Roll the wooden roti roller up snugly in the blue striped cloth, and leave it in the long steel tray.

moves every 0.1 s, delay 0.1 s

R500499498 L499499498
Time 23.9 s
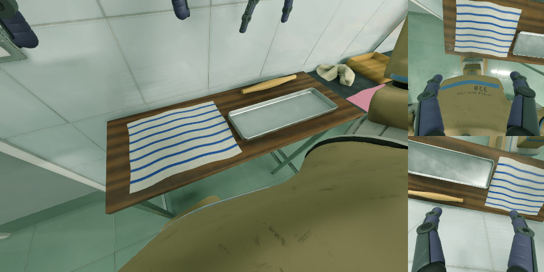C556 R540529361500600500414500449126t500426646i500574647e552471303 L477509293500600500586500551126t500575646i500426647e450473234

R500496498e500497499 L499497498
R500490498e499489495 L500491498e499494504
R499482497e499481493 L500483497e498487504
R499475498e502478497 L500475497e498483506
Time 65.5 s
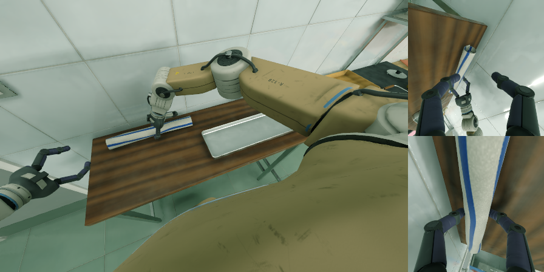C556 R439630348459590512535527411041t500472647i500530647e518545327 L392603299506551586436436542060t500538646i500462647e369554187

Rt500534484i500452475
hold
Ri500453476
hold
hold
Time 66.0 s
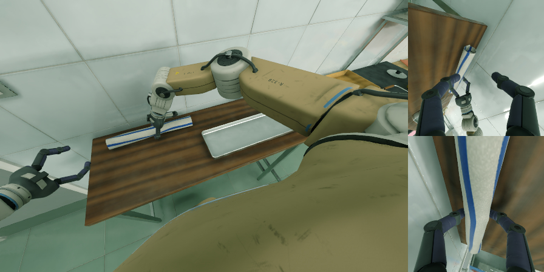C556 R439630348459590512535528411039t500474646i500529646e518545327 L392603299506551586436436542060t500538646i500462647e369554186

hold
hold
hold
R502498498
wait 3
R503485498
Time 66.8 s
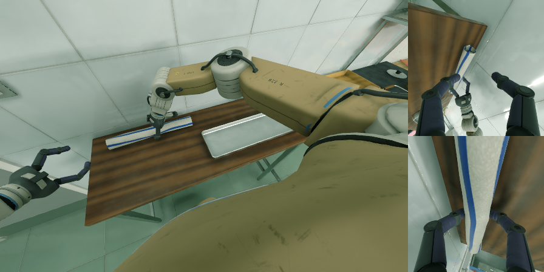C556 R439630348459590512535528411039t500474646i500529646e518545327 L392603299506551586436436542060t500538646i500462647e369554186

R506470496
R512456495
R520452495499500500500
R534460500497500499500
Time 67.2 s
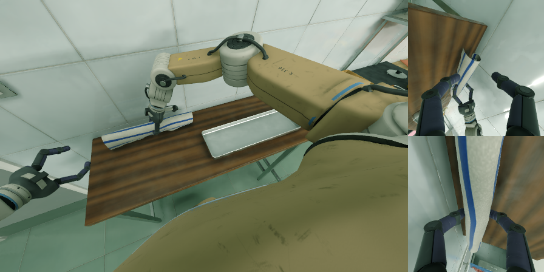C556 R442617347459590512535528411039t500474646i500529646e522539330 L392603299506551586436436542060t500538646i500462647e369554186

R547474505495500499500e540481518 Le500501502
R555485508495501498500
R558492510495501498500
R557495510495500498500
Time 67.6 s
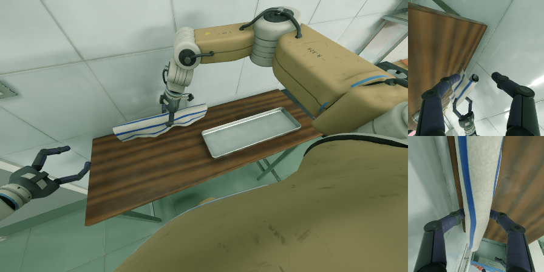C556 R461608349460592508535523409039t500474646i500529646e539530338 L392603299506551586436436542060t500538646i500462647e369554186

R559496510495500498500
R557496509495500498500
R557497509495500498500
R557498509495500498500
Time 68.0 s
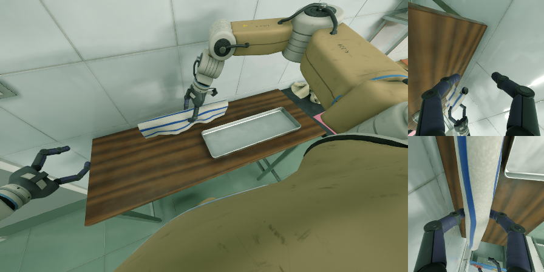C556 R485607353463593501535516408039t500474646i500529646e561530340 L392603299506551586436436542060t500538646i500462647e369554186

R557499509496501498500
R557499509496500498500e538496491
R556500508496500498500
R556501507497500499500
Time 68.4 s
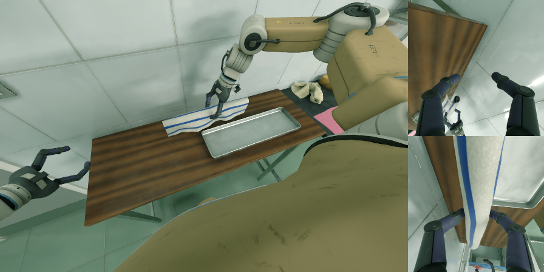C556 R509607357465593496535509407038t500474646i500529646e579529338 L392603299506551586436436542060t500538646i500462647e369554186

R556502507497500499500
R558502507497500498500
R557502507497499498500
R556503506497499499500
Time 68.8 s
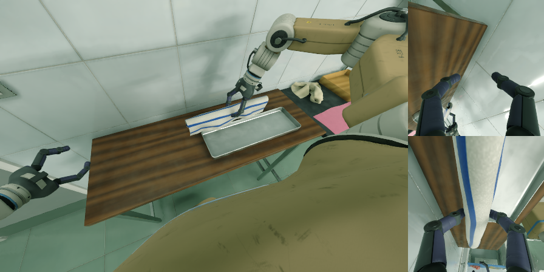C556 R532608360466594492535504406038t500474646i500529646e594530331 L392603299506551586436436542060t500538646i500462647e368554186

R554503506497500499500
R546502505
R534500503499500498500
R517499501
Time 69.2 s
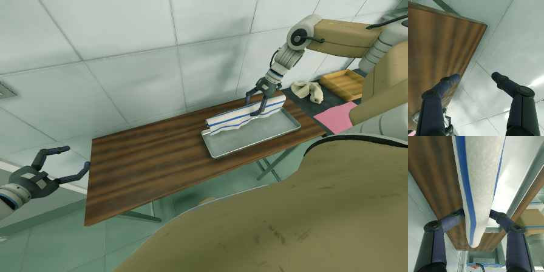C556 R553610363467594488535501406038t500474646i500529646e602531326 L392603299506551586436436542060t500538646i500462647e368554186

R505498500
hold
R499498498500500500500
hold
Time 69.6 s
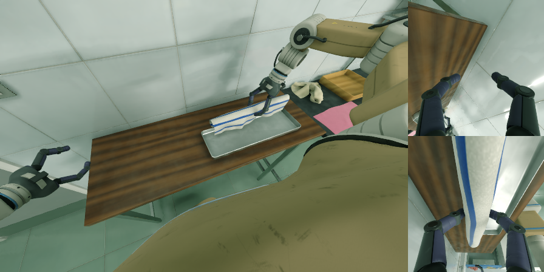C556 R556610363468594488536500407038t500474646i500529646e603531326 L392603299506551586436436542060t500538646i500462647e368554186

hold
hold
hold
hold
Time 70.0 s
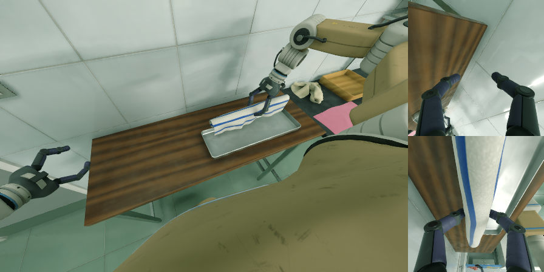C556 R556610363468594488536500407038t500474646i500529646e603531326 L392603299506551586436436542060t500538646i500462647e368554186

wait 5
R501508497498500499500
R503518493495500498500
R505521486493500498500
R507519479493500497500
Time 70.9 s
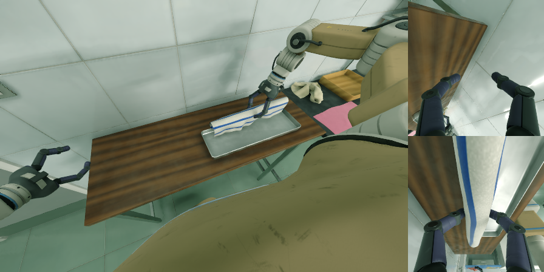C556 R556614362469594484536496407038t500474646i500529646e601532327 L392603299506551586436436542060t500538646i500462647e368554186

R509517476493500497500
R509515476493500497500
R507514480493500498500e496502503
R505513485494500498500
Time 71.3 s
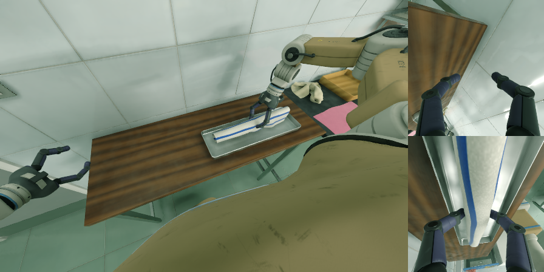C556 R560623353473593474535485408038t500474646i500529646e602535327 L392602299506551586436436542060t500538646i500462647e368554186

R504511488495500498500
R504510489496500498500
R503505493
R501501496499500500500
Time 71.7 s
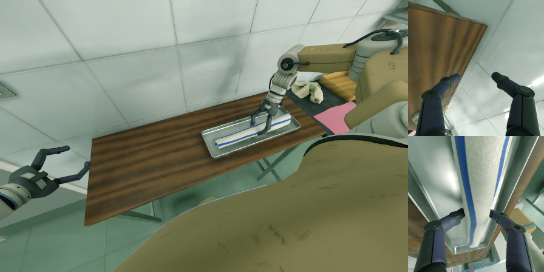C556 R562628348476591467535477409038t500474646i500529646e600536328 L392602299506551586436436542060t500538646i500462647e368554186

R500498498
hold
hold
hold
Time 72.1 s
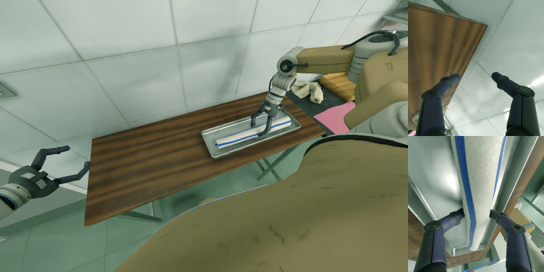C556 R562629347476591466535476409038t500474646i500529646e600537328 L392602299506551586436436542060t500538646i500462647e368554186

R499498499
hold
R499498498
hold
hold
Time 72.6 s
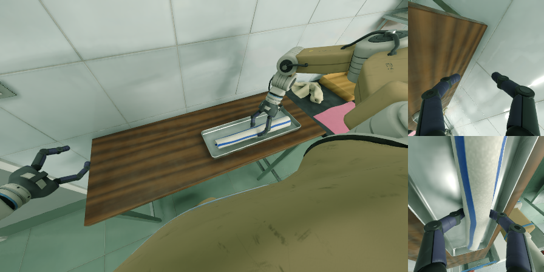C556 R562629347476591466535476409038t500474646i500529646e600537328 L392602299506551586436436542060t500538646i500462647e368554186

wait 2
R500499499t500529488i500457480
Rt500513495i500476492
Rt500495500i500500499
Rt500488500i500509500
Rt500488500i500512500
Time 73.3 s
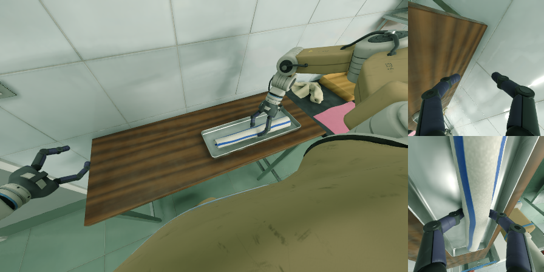C556 R562629347476591466535476409040t500472646i500528646e600537328 L392602299506551586436436542060t500538646i500462647e368554186

Ri500511501
Rt500497500i500505500
Ri500501500
R499493499t500501501i500499500
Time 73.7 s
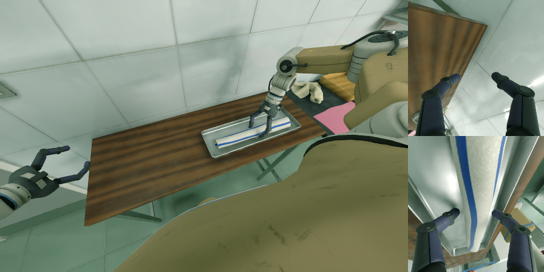C556 R562629347476591466535476409062t500460646i500539647e600537328 L392602299506551586436436542060t500538646i500462647e368554186

R497482500
R493470503502500500500t500493500i500507500
R487460505504500501500i500507500
R479457506508500503500e505482494
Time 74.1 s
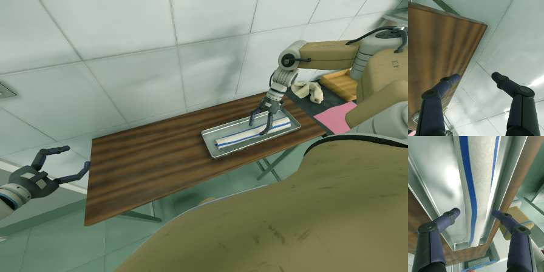C556 R560623348476591467535477409063t500460646i500539647e601534328 L392602299506551586436436542060t500538646i500462647e368554186

R471459507512500505500t500498500
R472466507513499505500
R478475505511500505500
R485484503507500504500 L500499499
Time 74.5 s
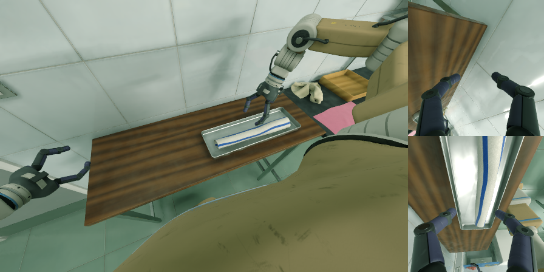C556 R550607352471594482536493407075t500454646i500545647e605529325 L392603299506551586436436542060t500538646i500462647e368554187

R493492501
hold
R500499499500500500500
hold
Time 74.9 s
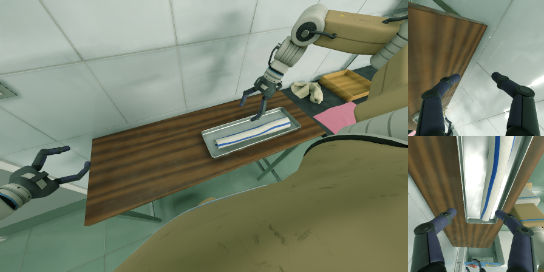C556 R546603353468594488536500407075t500454646i500545647e605528324 L392603299506551586436436542060t500538646i500462647e368554187

R501499498
hold
hold
hold
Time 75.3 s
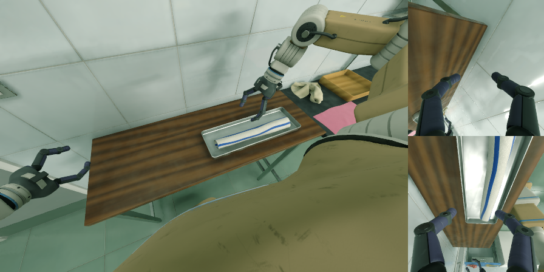C556 R546603353468594488536500407075t500454646i500545647e606528324 L392603299506551586436436542060t500538646i500462647e368554187

hold
hold
hold
hold
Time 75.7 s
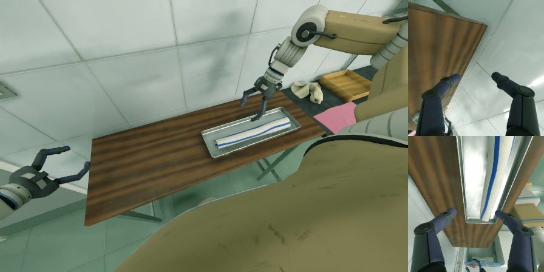C556 R546603353468594488536500407075t500454646i500545647e606528324 L392603299506551586436436542060t500538646i500462647e368554186

hold
hold
hold
hold
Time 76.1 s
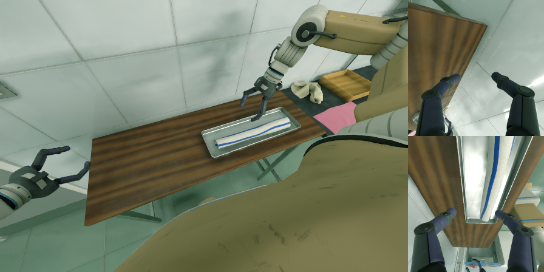C556 R546603353468594488536500407075t500454646i500545647e606528324 L392603299506551586436436542060t500538646i500462647e368554187

done
